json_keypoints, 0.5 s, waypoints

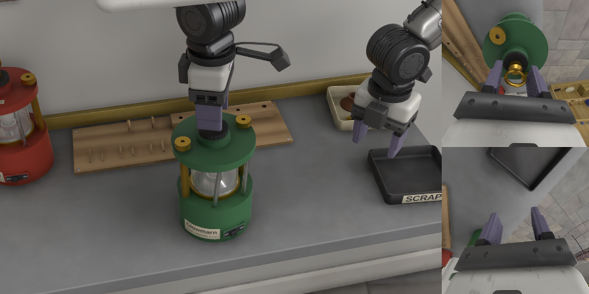R 150 -289 130, 0 1 -100, -76 -65 0, 55. L 161 1 231, 0 0 -100, -93 38 0, 46. Base. Camera -558 140 786, 74 -16 -65, -21 -98 0
{"right": {"points": [150.5, -289.7, 249.9, 178.7, -264.5, 129.9, 121.7, -313.5, 129.8]}, "left": {"points": [161.2, 1.2, 351.3, 130.1, 13.7, 231.4, 191.3, -11.1, 231.1]}, "base": [0.0, 0.0, 0.000]}

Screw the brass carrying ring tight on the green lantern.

{"right": {"points": [150.6, -289.4, 249.8, 178.8, -264.2, 129.8, 121.8, -313.2, 129.7]}, "left": {"points": [161.2, 1.4, 350.3, 127.3, -5.1, 230.4, 194.2, 7.5, 230.2]}}
